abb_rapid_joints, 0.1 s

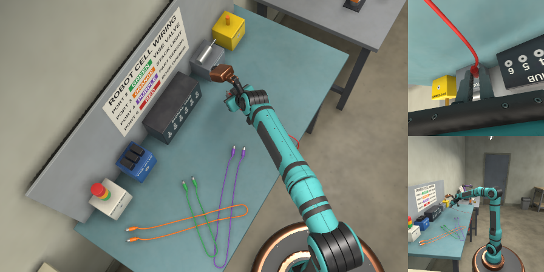R joints 41 0 108 19 32 -28, 636 -446 928, 59 -28 -75, 42 91 -1, 12. Camera 236 185 2381, 26 -28 -92, -87 -48 -10
MoveAbsJ [40.8,0.5,108.5,18.8,32.3,-28.5], vmax, fine, tool0;
g_MoveTo 12.3;

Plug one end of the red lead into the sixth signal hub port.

MoveAbsJ [38.3,4.0,106.5,30.2,35.5,-45.7], vmax, fine, tool0;
g_MoveTo 0.0;
